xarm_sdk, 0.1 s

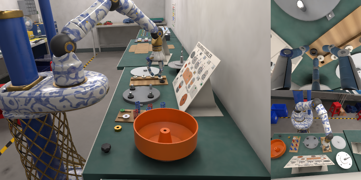R 483 345 76, 0 -2 -100, -38 92 -2, 43, tips 0 -30 147, 25 15 146, -25 15 146. Base. Camera 454 -873 506, -9 91 -40, 100 7 -6
arm.set_servo_cartesian([482.8, 345.3, 75.7, -179.1, -0.3, -157.6])
arm.set_gripper_position(256)
arm.move_thumb(0.0, -29.5, 146.5)
arm.move_index(25.1, 14.9, 146.3)
arm.move_middle(-25.5, 14.7, 146.0)
base.move(0.0, 0.0, 0.0)

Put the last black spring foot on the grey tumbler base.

arm.set_servo_cartesian([505.5, 362.8, 64.4, -179.3, 0.3, -158.4])
arm.set_gripper_position(255)
arm.move_thumb(0.0, -28.8, 146.5)
arm.move_index(25.3, 14.9, 146.3)
arm.move_middle(-25.6, 14.6, 146.0)
base.move(0.0, -0.1, 0.0)
